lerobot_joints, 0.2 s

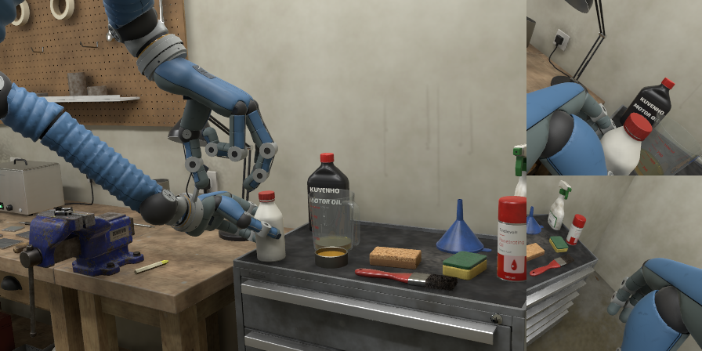R joints 153 11 31 108 -63 -74 127, 620 -257 293, 0 1 -100, 34 -94 -1, 69, tips 26 28 197, 42 123 200, 11 123 199, -19 65 106. L joints 102 -7 31 65 24 37 27, 985 -94 84, 58 -67 -47, -76 -65 0, 64, tips 26 -28 198, 36 -117 200, 7 -118 200, -22 -113 193. Torso joints 296. Camera -217 -908 490, 81 55 -19, 55 -83 -6
{"right_j1.pos": 152.7, "right_j2.pos": 10.9, "right_j3.pos": 31.3, "right_j4.pos": 107.5, "right_j5.pos": -63.2, "right_j6.pos": -74.1, "right_j7.pos": 126.6, "right_grip.pos": 45, "right_thumb_x.pos": 26.0, "right_thumb_y.pos": 27.5, "right_thumb_z.pos": 197.5, "right_index_x.pos": 41.7, "right_index_y.pos": 122.7, "right_index_z.pos": 199.7, "right_middle_x.pos": 10.7, "right_middle_y.pos": 122.8, "right_middle_z.pos": 199.4, "right_ring_x.pos": -18.6, "right_ring_y.pos": 64.7, "right_ring_z.pos": 106.0, "left_j1.pos": 102.0, "left_j2.pos": -7.1, "left_j3.pos": 30.7, "left_j4.pos": 64.9, "left_j5.pos": 24.4, "left_j6.pos": 36.7, "left_j7.pos": 27.0, "left_grip.pos": 41, "left_thumb_x.pos": 26.5, "left_thumb_y.pos": -28.2, "left_thumb_z.pos": 198.1, "left_index_x.pos": 36.3, "left_index_y.pos": -117.0, "left_index_z.pos": 199.6, "left_middle_x.pos": 7.1, "left_middle_y.pos": -118.3, "left_middle_z.pos": 199.6, "left_ring_x.pos": -22.1, "left_ring_y.pos": -112.9, "left_ring_z.pos": 193.4, "t1.pos": 295.7}

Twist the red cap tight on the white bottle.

{"right_j1.pos": 152.7, "right_j2.pos": 10.9, "right_j3.pos": 31.3, "right_j4.pos": 107.5, "right_j5.pos": -63.2, "right_j6.pos": -74.1, "right_j7.pos": 126.6, "right_grip.pos": 45, "right_thumb_x.pos": 26.1, "right_thumb_y.pos": 27.3, "right_thumb_z.pos": 197.5, "right_index_x.pos": 41.7, "right_index_y.pos": 123.0, "right_index_z.pos": 199.0, "right_middle_x.pos": 10.6, "right_middle_y.pos": 122.9, "right_middle_z.pos": 199.4, "right_ring_x.pos": -18.6, "right_ring_y.pos": 64.5, "right_ring_z.pos": 105.8, "left_j1.pos": 102.0, "left_j2.pos": -7.1, "left_j3.pos": 30.7, "left_j4.pos": 64.8, "left_j5.pos": 24.3, "left_j6.pos": 36.7, "left_j7.pos": 27.0, "left_grip.pos": 43, "left_thumb_x.pos": 26.5, "left_thumb_y.pos": -26.7, "left_thumb_z.pos": 198.1, "left_index_x.pos": 36.3, "left_index_y.pos": -119.1, "left_index_z.pos": 199.6, "left_middle_x.pos": 7.1, "left_middle_y.pos": -120.3, "left_middle_z.pos": 199.6, "left_ring_x.pos": -22.0, "left_ring_y.pos": -114.9, "left_ring_z.pos": 193.4, "t1.pos": 295.7}
